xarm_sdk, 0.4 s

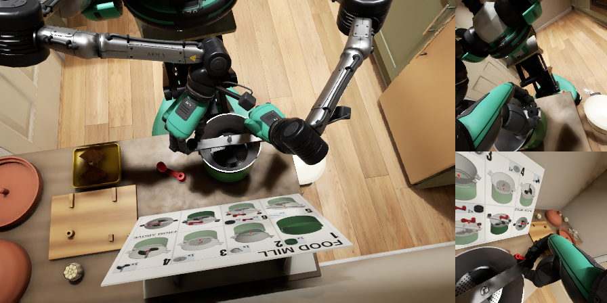R 449 -66 142, 4 0 -100, 54 -84 2, 17, tips 15 31 124, 24 63 125, 7 63 125, -10 43 56, -22 42 51. L 466 113 141, -3 4 -100, 96 27 -2, 17, tips 15 -31 124, 23 -63 125, 5 -64 124, -10 -43 56, -22 -42 51. Base. Camera 736 -51 800, -35 9 -93, 24 97 0
right.set_servo_cartesian([449.3, -65.6, 142.2, 178.7, -2.0, 32.9])
right.set_gripper_position(151)
right.move_thumb(15.2, 30.9, 124.2)
right.move_index(23.8, 63.3, 125.5)
right.move_middle(6.5, 62.6, 124.8)
right.move_ring(-10.4, 43.1, 55.8)
right.move_little(-21.8, 41.6, 51.2)
left.set_servo_cartesian([466.2, 113.3, 140.8, -179.0, -2.5, 105.9])
left.set_gripper_position(149)
left.move_thumb(15.4, -31.3, 123.9)
left.move_index(22.8, -62.7, 125.2)
left.move_middle(5.4, -63.5, 124.1)
left.move_ring(-10.4, -43.0, 56.0)
left.move_little(-22.1, -41.8, 51.1)
base.move(0.0, 0.0, 0.0)

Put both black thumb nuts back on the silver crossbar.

right.set_servo_cartesian([449.4, -64.7, 141.8, 179.0, -1.5, 33.9])
right.set_gripper_position(189)
right.move_thumb(15.2, 27.8, 124.1)
right.move_index(23.4, 65.9, 125.6)
right.move_middle(6.5, 65.4, 124.9)
right.move_ring(-10.6, 43.4, 55.6)
right.move_little(-21.1, 40.9, 51.6)
left.set_servo_cartesian([465.2, 113.9, 140.4, -179.6, -1.9, 107.7])
left.set_gripper_position(185)
left.move_thumb(15.4, -28.9, 124.2)
left.move_index(23.1, -64.8, 125.3)
left.move_middle(5.3, -66.0, 124.3)
left.move_ring(-10.7, -42.5, 55.6)
left.move_little(-21.7, -41.8, 51.0)
base.move(-0.1, 0.0, 0.0)
